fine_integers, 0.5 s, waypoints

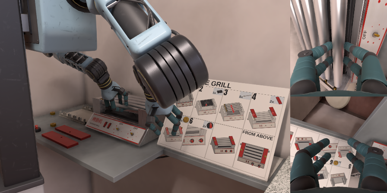R 323 -158 142, 44 14 -89, -53 84 -13, 36, tips 19 -26 131, 19 26 131, -19 26 131, -19 -26 131. L 359 206 124, 56 14 -82, -79 -20 -58, 18, tips 18 16 130, 19 -18 131, -19 -18 131, -19 16 130. Base. Camera -187 -763 445, 56 79 -24, 82 -58 -1
32282,-15828,14195,-7787,25454,43,3568,1857,-2580,13115,1857,2608,13125,-1857,2607,13125,-1857,-2577,13125,35853,20561,12367,-20640,15980,-5056,1847,1831,1633,13031,1857,-1835,13088,-1857,-1842,13081,-1857,1631,13015,0,0,0

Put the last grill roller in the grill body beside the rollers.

32275,-15830,14198,-7782,25455,59,3599,1857,-2609,13142,1857,2638,13146,-1857,2637,13146,-1857,-2609,13146,35816,20543,12325,-20662,15989,-5040,2691,1842,1978,13060,1857,-2266,13105,-1857,-2276,13098,-1857,1972,13024,2,-2,1
